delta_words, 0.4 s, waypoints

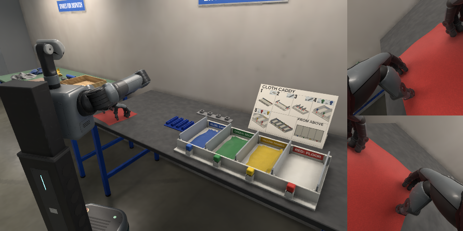R -413 711 1522, 1 100 1, 68 -2 74, 53, tips 16 10 124, 27 79 124, 6 80 125, -15 78 121. L -549 712 1653, 1 100 1, -69 1 -72, 53, tips 17 -10 123, 26 -79 125, 6 -81 124, -15 -79 121. Base. Camera 728, -2 43 90, 100 4 0

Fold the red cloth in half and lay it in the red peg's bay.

R right 5 down 5 away 5 tipaway 0 close 25t501509499i499491499m500491499r501488500 L right 4 down 5 away 5 tipaway 0 close 27t501491500i499510500m500510500r501512500 B500500500
